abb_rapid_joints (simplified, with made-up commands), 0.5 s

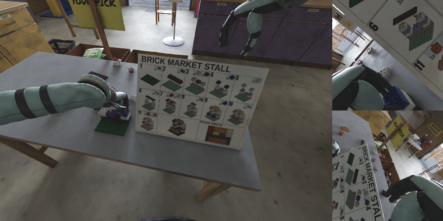R joints 89 68 -27 107 125 -120 73, 520 -198 1122, 0 0 -100, 91 42 0, 52, tips 13 7 104, 18 71 105, 3 71 105. L joints 84 61 -72 110 75 -75 82, 566 134 849, -2 2 -100, -96 27 3, 26, tips 12 -20 105, 17 -58 105, 3 -58 105. Torso joints 164. Base. Camera 200 -6 1273, 64 -6 -77, -7 -100 2
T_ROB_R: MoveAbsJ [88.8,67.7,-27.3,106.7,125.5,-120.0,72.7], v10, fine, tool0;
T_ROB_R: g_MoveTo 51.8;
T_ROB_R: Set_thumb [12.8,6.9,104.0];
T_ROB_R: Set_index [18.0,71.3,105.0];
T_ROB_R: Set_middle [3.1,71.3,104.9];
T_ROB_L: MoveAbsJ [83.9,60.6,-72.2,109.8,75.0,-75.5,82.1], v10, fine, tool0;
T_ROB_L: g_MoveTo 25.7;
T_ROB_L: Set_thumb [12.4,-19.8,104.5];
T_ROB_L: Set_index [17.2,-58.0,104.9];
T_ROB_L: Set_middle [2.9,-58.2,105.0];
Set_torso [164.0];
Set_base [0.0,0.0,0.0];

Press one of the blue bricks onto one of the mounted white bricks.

T_ROB_R: MoveAbsJ [89.0,67.4,-27.4,106.3,125.3,-120.1,72.5], v10, fine, tool0;
T_ROB_R: g_MoveTo 51.9;
T_ROB_R: Set_thumb [12.7,7.6,103.9];
T_ROB_R: Set_index [18.0,71.4,105.0];
T_ROB_R: Set_middle [3.0,71.5,105.0];
T_ROB_L: MoveAbsJ [81.5,61.1,-72.6,110.0,70.5,-70.9,82.1], v20, fine, tool0;
T_ROB_L: g_MoveTo 10.5;
T_ROB_L: Set_thumb [14.2,-45.9,95.5];
T_ROB_L: Set_index [16.9,-40.5,99.1];
T_ROB_L: Set_middle [3.5,-47.7,101.3];
